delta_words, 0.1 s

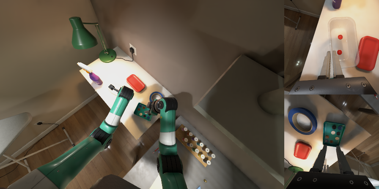R 32 616 137, -32 94 13, -36 1 -93, 31. L -153 645 227, -31 92 24, 45 -8 89, 6. Base. Camera 737, 0 93 36, 100 0 0

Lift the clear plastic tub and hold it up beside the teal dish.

R right 0 tipaway 0 L right 1 up 2 near 25 cw 11 tipleft 2 close 6 B500500500
